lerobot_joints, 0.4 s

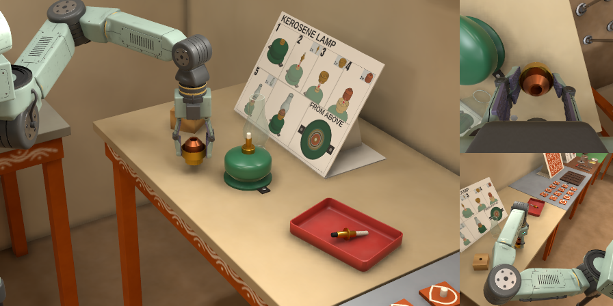R joints -49 106 83 118 73 89 -131, 633 -86 61, 0 0 -100, -88 48 0, 58. Torso joints 565. Camera -151 -1477 959, 47 73 -50, 85 -53 1
{"j1.pos": -49.4, "j2.pos": 105.6, "j3.pos": 82.8, "j4.pos": 118.5, "j5.pos": 73.0, "j6.pos": 88.9, "j7.pos": -131.2, "grip.pos": 48, "t1.pos": 564.6}

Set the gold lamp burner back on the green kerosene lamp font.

{"j1.pos": -47.8, "j2.pos": 112.9, "j3.pos": 75.6, "j4.pos": 110.5, "j5.pos": 63.6, "j6.pos": 94.4, "j7.pos": -141.7, "grip.pos": 39, "t1.pos": 564.2}
